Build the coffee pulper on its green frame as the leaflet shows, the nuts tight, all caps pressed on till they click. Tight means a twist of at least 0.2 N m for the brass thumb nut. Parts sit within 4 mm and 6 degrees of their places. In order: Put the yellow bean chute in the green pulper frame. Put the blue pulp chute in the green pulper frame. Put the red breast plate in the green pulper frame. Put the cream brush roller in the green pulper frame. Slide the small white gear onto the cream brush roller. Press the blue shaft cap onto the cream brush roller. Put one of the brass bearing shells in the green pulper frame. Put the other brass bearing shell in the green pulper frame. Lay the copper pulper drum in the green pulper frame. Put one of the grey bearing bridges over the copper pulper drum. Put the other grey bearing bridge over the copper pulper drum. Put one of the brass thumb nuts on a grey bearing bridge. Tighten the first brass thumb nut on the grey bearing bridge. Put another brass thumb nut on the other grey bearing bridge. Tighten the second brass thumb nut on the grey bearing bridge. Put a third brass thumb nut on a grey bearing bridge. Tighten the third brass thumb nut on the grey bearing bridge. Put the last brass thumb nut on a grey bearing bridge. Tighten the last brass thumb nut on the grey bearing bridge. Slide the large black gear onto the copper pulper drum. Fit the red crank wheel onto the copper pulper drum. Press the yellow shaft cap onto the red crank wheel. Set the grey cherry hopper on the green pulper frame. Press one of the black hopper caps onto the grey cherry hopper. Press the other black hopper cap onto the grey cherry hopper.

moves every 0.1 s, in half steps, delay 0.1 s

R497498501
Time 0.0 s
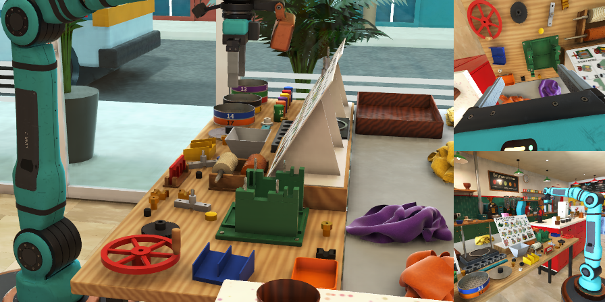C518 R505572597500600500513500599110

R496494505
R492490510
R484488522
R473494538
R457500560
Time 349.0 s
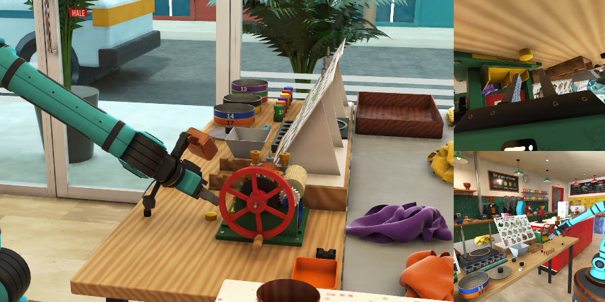C518 R492649620563562548439500579036

R498538499
R498530499
R497516501
hold
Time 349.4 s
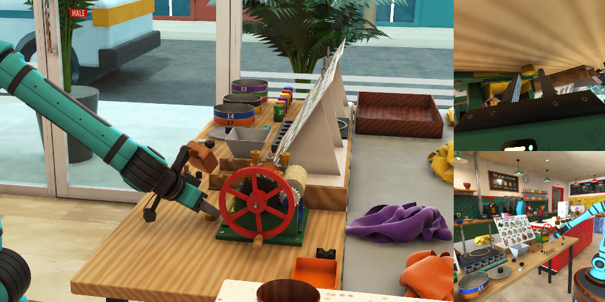C518 R492657620563562548439500579036

hold
R498498499502500501464
hold
hold
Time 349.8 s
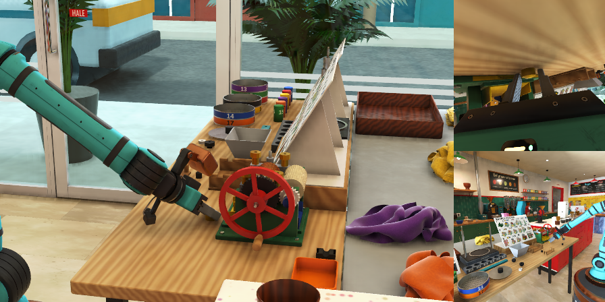C518 R492657620562562548439500579027

hold
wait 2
R498476499
R498454499
R496444499501502503500
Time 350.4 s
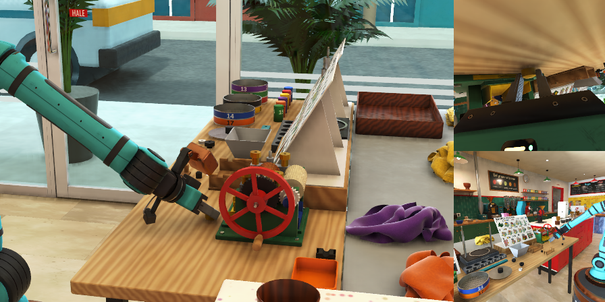C518 R492656620562562548439499579026

R495454496505504504500
R485468487505506504500
R473476474508506507500
R453480457518516516500
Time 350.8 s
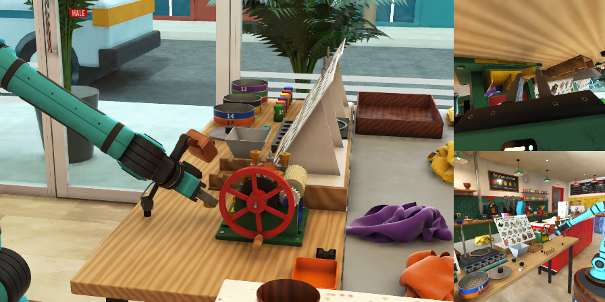C518 R491648619562562548441496581026

R439482442532528529500
R427482428543536537500
R424480416547538536500
R440480407548538533500
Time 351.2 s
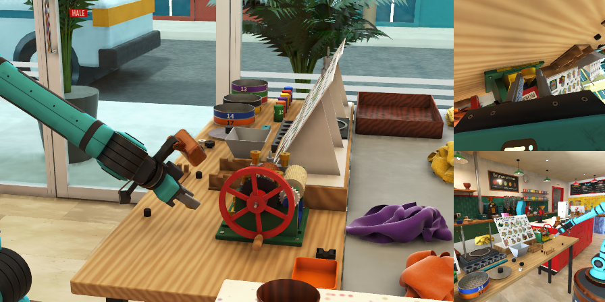C518 R479645608560562551458470586026

R467480401549538531500
R501480401554540528500
R526480406559540525500
R552480410560540522500
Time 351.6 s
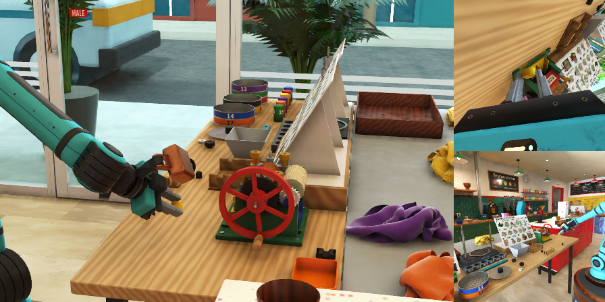C518 R474641590562556556487437577026

R571480410561540518500
R586480410561540512500
R592478412561540507500
R596478420560542503500
